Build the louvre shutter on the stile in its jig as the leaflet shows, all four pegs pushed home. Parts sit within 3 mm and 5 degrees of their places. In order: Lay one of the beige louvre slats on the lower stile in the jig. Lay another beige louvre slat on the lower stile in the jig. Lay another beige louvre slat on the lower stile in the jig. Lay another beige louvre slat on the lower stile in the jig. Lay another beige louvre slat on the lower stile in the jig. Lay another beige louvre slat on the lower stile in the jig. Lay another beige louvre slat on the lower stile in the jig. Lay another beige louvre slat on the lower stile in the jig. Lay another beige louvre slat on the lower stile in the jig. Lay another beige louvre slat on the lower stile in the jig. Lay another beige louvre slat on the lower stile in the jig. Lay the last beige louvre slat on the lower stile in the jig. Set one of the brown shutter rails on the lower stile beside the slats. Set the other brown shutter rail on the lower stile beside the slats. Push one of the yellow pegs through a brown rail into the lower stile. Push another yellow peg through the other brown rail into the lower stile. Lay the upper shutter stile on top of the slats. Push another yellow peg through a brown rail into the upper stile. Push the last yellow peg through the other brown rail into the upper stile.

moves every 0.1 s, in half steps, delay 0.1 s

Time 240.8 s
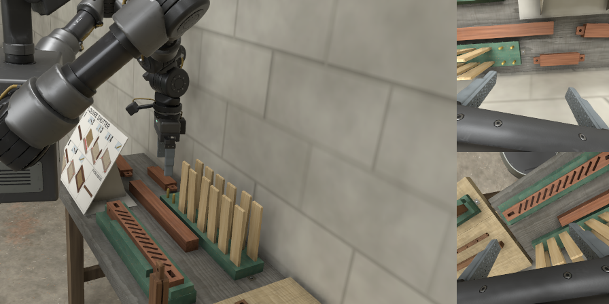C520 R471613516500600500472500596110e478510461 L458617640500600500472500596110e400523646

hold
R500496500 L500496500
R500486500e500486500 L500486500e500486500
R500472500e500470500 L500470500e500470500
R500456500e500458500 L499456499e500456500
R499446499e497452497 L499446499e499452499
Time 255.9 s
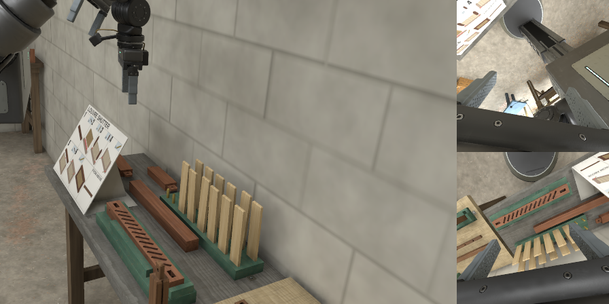C520 R443578541500600500466500594110e452475486 L393545603466588468474458413110e358480662

hold
hold
hold
R504512510504510502500 L504514507500502497500
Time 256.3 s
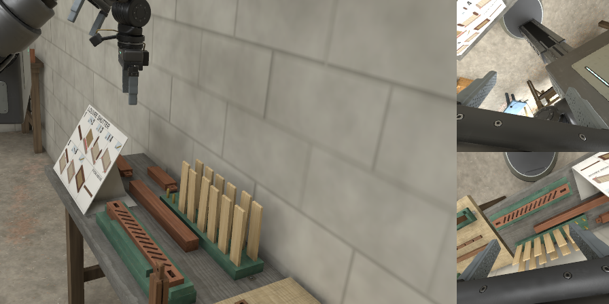C520 R443578540500600500467500594110e452475486 L393545603466588468474458413110e358480662

R511526520508522503500 L514530515502504496500
R519544532515538508500 L526556528503506492500
R527554543518552510460 L538578541503508489462
R530560546522560512460 L544594549502510484500e528534518
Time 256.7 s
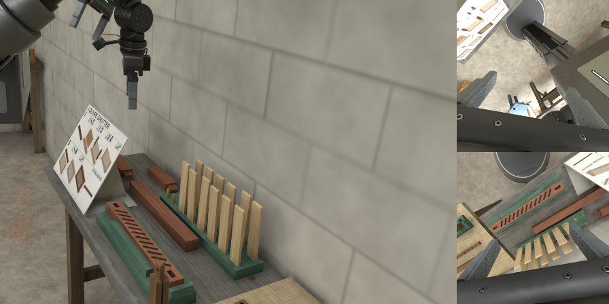C520 R444582544498600506480494598110e456480487 L395550606468590470471460413110e361482663

R527558549524562511460 L546600552503512483500e529536519
R524554546524560511462 L544600552503514480500e530544521
R521548543524560511500 L542598551505514479500e533562529
R523546542524562511500 L542598551505516479500
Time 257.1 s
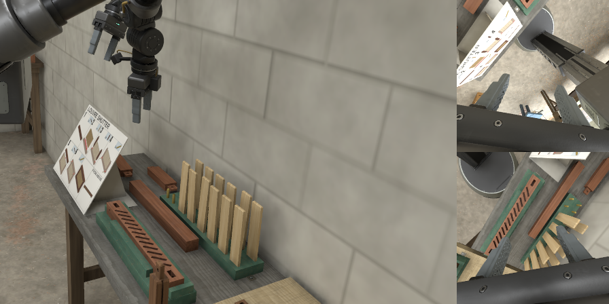C520 R450594553496598521521480596066e466493486 L404569616475593473460465415072e367489667

R523546542524562511500 L545600551503516480500
R526546542524562511500e527560502 L546602552503516480500e525568526
R526546542524562511500e522558506 L546600552503516480500e519576529
R526542542524562511500e518558513 L544598552503516480500
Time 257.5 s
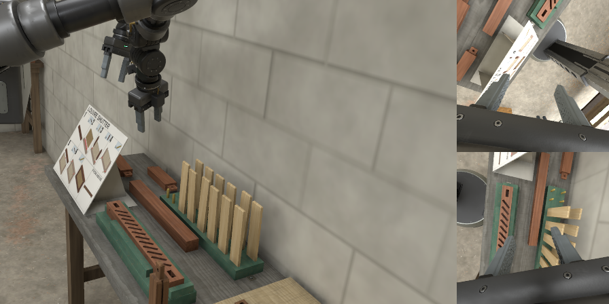C520 R455603561501593537560470574056e472506486 L413589626484596477447472420072e373502673

R521542540524560511500e517562515 L544598552503518480500e513576523
R523540539524560511500e514560520 L544596552503518480500e509574519
R524542538524562511500e509562527 L545598551505516482500e512574516
R526542539524562511500e505562534 L546598552505516482500e514562509
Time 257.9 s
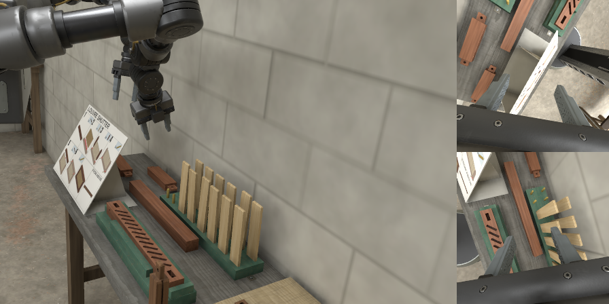C520 R460612570512586549586466538056e476517489 L421609636493598480435481427072e376517677

R524544540524562511500e500562541 L546598552503516483500e513566507
R524544540522560509500 L545598554502516484500e511570506
R524542540522560509500 L544598552503516486500e516570502
R524542540524560511500 L544598552503516486500e520562498
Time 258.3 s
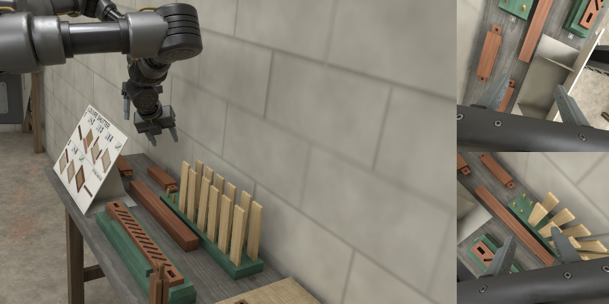C520 R465621577528580553595471493056e476530497 L430628646501598483425489434072e379530678

R524546540524562511500 L545596551503516486500
R526548539524562511500 L545596551505514487500
R526550542522560509500 L544596549505512490500
R527554543522560509500 L544598549
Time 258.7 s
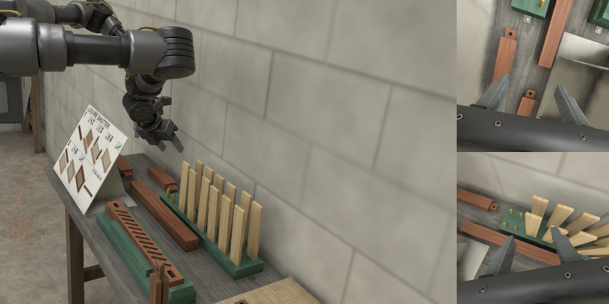C520 R470630586544574550585483451056e473543508 L438648656507599484418496443072e384543677

R527558540521558511500 L542598551502504496500e541580467
R522552529518548508500 L541596549
R516538517513534505500 L538588544
R507520507507518502500 L530570532
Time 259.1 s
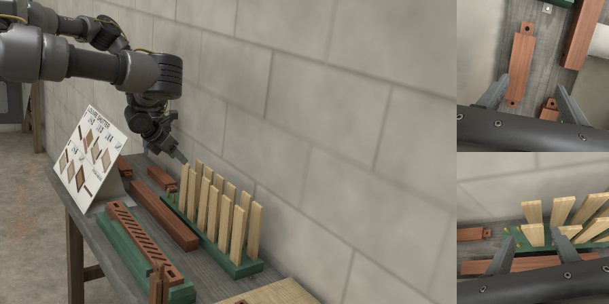C520 R475640593557571541561497421056e466559517 L446667666508599485416499446072e393557670

L519548520
R500500497 L511522509
hold
hold
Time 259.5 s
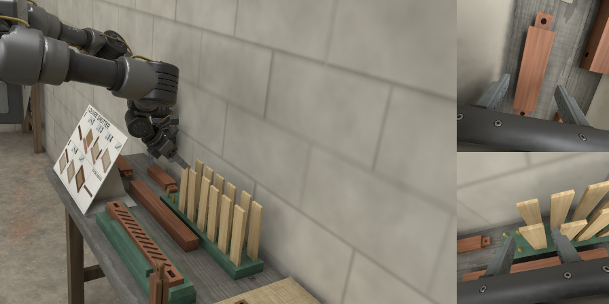C520 R476643594560570539554500416056e464562519 L450678671509598485416499446072e399568663

L500500500
R500500500
R506506503499500501500
R514516509498500504500
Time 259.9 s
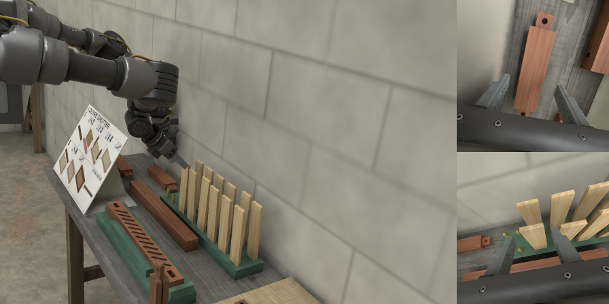C520 R476643594560570539555500416056e464562519 L451678671509598485416500446072e399568663

R521526516498500504500
R525530518497500503500
R518524513497500503474
R508512506
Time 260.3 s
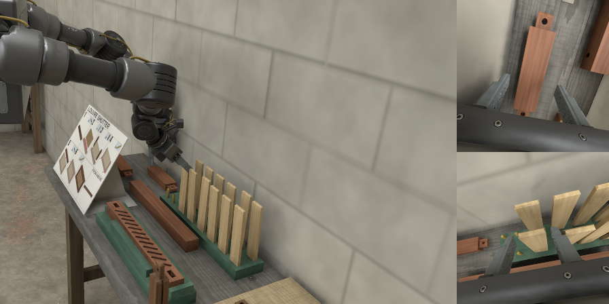C520 R480647597558572537554500416056e463564520 L451678671509599485416500446072e399568663

hold
hold
hold
hold
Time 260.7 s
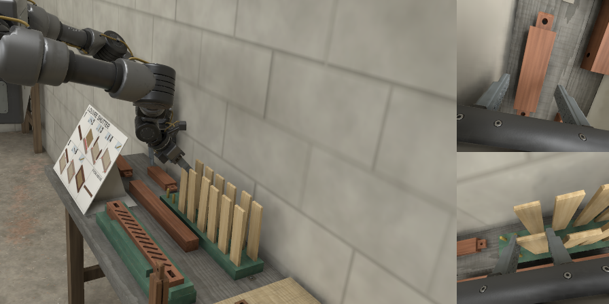C520 R481649598557573537554500416041e462564521 L451678671509598485416500446072e399568663

R501492501
R501478501
R496458496500496500500
R489436488501492499500
